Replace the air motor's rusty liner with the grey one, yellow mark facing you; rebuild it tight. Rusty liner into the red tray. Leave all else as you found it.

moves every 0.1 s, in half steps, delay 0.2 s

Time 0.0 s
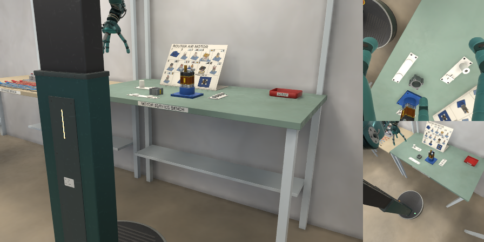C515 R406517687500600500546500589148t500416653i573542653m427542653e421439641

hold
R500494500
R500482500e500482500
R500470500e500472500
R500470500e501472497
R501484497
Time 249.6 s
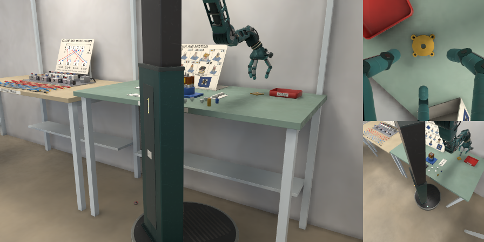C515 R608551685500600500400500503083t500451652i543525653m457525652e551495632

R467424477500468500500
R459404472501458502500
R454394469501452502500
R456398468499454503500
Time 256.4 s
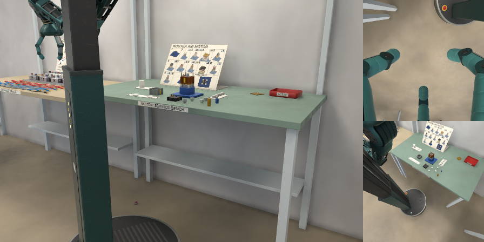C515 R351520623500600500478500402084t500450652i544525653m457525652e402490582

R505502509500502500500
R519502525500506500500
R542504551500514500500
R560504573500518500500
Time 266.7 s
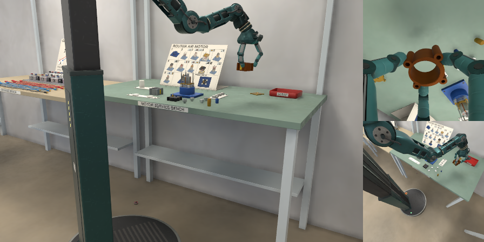C515 R580529622499600500401499513058t500461652i532518652m469518652e506482592

R508496493i487483493m512485494
Ri487483493m512485494
Ri487483494m512485495
Ri487483494m512484494
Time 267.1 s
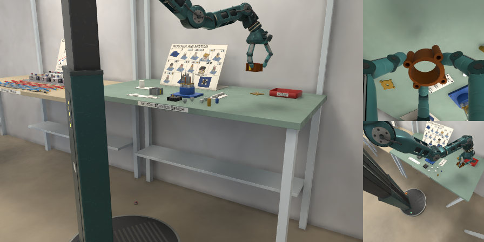C515 R587529617499600500401499517058t500461652i532518652m469518652e511478590

Ri487483494m512484494
R500496500i488483494m512484494
Ri488483494m511484494 B506500501
Ri488483494m511484495 B516500502
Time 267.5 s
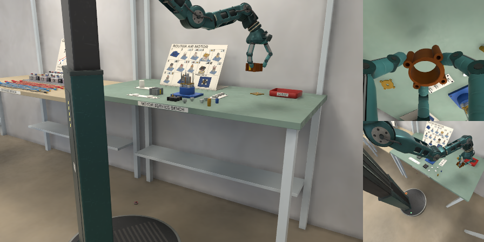C515 R587529617500600500401500517058t500461652i532518652m469518652e511478590

Ri488483494m511484495 B529500505
Ri488483494m511484495 B541500507
Ri488483494m511484495 B551500509
Ri488483494m511484495 B559501510
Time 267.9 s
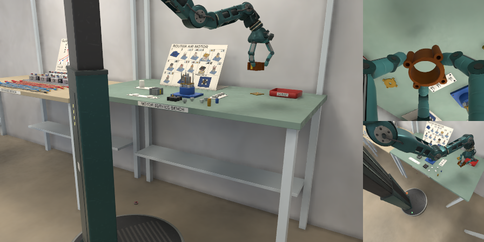C515 R591527620500600500401500516058t500461652i532518652m469518652e516478593

Ri488483494m511484494 B565501511
Ri488483494m511484494 B569501511
Ri488483494m511484494 B570501510
Rt500519494i488483494m510484495 B569501511
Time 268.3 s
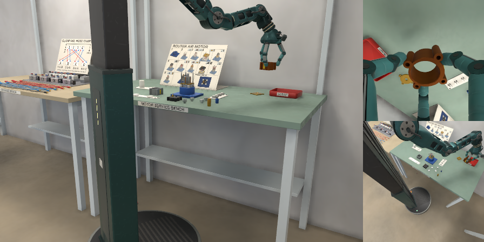C515 R610528635500600500401500513058t500461652i532518652m469518652e535478606

Ri488483494m510484495 B566501510
Ri488483494m510484495 B561500509
Ri488483494m510484495 B553500508
Ri488483494m510484495 B544500507
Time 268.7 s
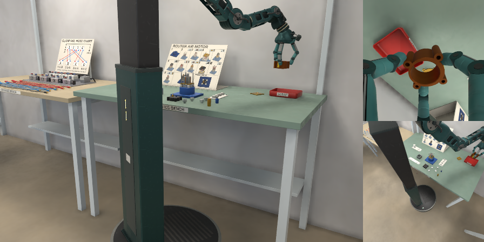C515 R633529653500600500401500511058t500461652i532518652m469518652e559478621

Ri488483494m510484495 B534500507
Ri488483494m510484495 B522500504
Ri488483494m510484495
Ri488483494m510484495
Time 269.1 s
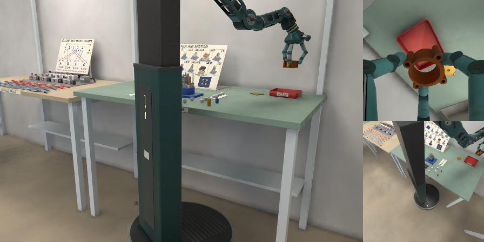C515 R647529665499600499400500509058t500461652i532518652m469518652e575478632

Ri488483494m510484495
Ri488483494m510484495
Ri488483494m510484495
Ri488483494m510484495
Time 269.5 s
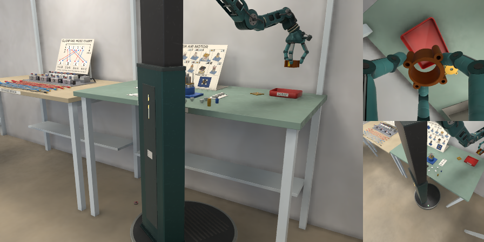C515 R649528667500600500400500508058t500461652i532518652m469518652e576478634

Ri488483494m510484495
Ri488483494m510484495
Ri488483494m510484495
Ri488483494m510484495
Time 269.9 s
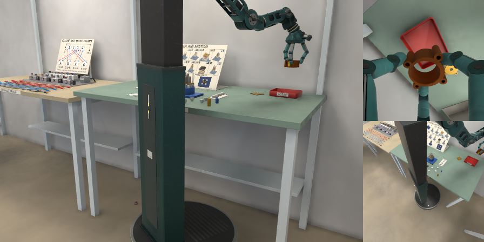C515 R650529667500600500400500508058t500461652i532518652m469518652e576478634

Ri488483494m510484495
R500502500i488483494m510484495
R500514500i488483494m510484495e500516500
R500530500i488483494m510484495e500532500
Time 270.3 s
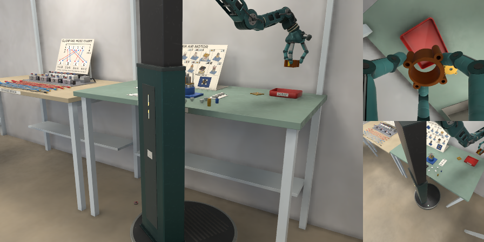C515 R649528667500600500400500508058t500461652i532518652m469518652e576478634

R497544499i488483494m510484495e500544500
R500548500i488483494m510484495e500544500
R500552500i488483494m510484495e500544500
R500544500i488483494m510484495e500544500
